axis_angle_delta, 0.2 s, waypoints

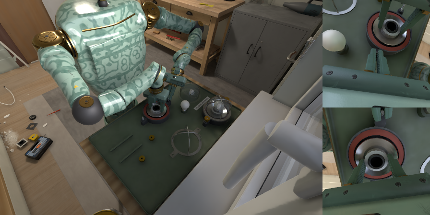R 370 5 51, 0 0 -100, 95 32 0, 53. L 368 100 54, 24 -67 -70, -94 -34 0, 5. Base. Camera 758 -354 649, -47 47 -75, 71 70 0

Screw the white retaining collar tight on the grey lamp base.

right position: -0.1 0.0 0.0; rotation: 0.00 0.00 -1.00 27.3; gripper: 4.5
left position: 0.0 0.0 -0.1; rotation: 0.26 0.35 0.90 0.1; gripper: 0.0
base: 0.0 0.0 0.0
